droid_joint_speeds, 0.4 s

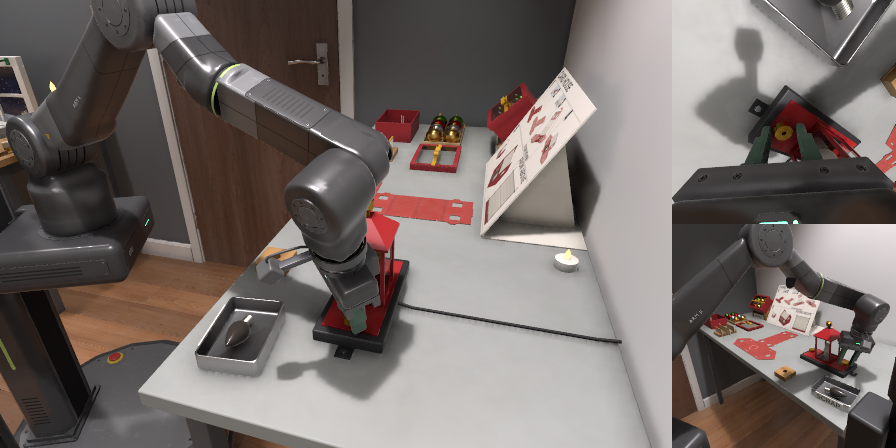R joints 39 64 44 18 76 119, 587 -416 43, 13 28 -95, -30 93 23, 35. Torso joints 430. Base. Camera 520 -906 451, 9 88 -47, 99 -12 -4

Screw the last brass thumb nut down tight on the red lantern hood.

[0.00, 0.01, -0.01, -0.01, 0.01, -2.21, 0.68, 0.000, 0.000, 0.000, 0.000]
